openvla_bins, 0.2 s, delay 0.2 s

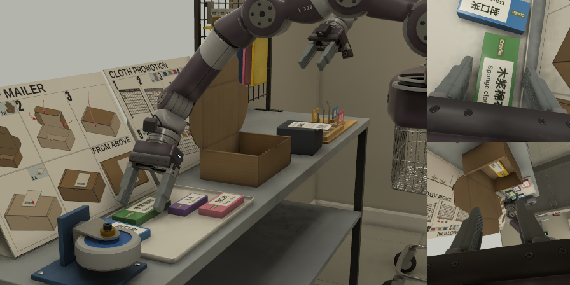R 271 -218 1601, -53 75 -39, 72 15 -68, 50. L -145 117 1155, -28 89 -35, -89 -11 43, 75. Base. Camera 415, 0 -97 -23

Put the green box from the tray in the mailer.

128 128 128 128 128 128 135 129 128 128 128 129 130 129 128 128 128
